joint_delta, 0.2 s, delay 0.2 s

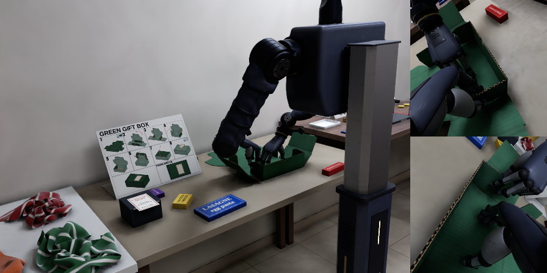R joints 47 36 -86 83 87 -40 -57, 437 -99 20, 2 -5 -100, -1 100 -5, 80, tips 15 -1 124, 21 94 125, 4 95 125, -12 95 122, -28 96 107. L joints 25 17 -43 82 59 -77 -50, 421 35 53, -18 8 -98, -4 100 9, 0, tips 16 -38 124, 23 -52 125, 3 -52 125, -10 -42 56, -22 -42 51. Torso joints 830. Base. Camera -809 959 658, 84 -47 -28, -50 -86 -7

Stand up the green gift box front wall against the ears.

R503487488483484490516505t500500500i500500500m500509501r500500500l500500500 L499500499496498504496517t499510500i500488500m498488500r500501503l500501501 T499 B500500500
